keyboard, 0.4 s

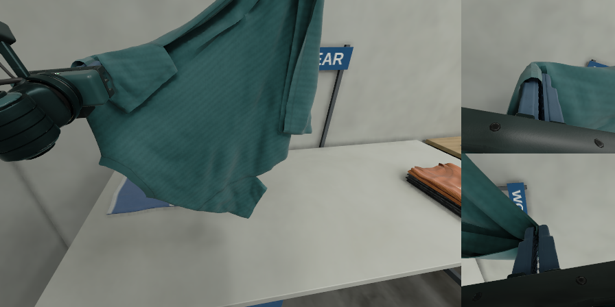R 136 -209 486, -16 26 95, -18 -96 23, 4. L -261 51 412, -10 -17 98, 99 -7 9, 3. Base. Head -8 30. Camera 1453, 0 50 87, 100 0 0

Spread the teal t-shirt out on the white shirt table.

R> d13 f27 w2 k4 x1 L> a21 r35 w2 k8 e3 z3
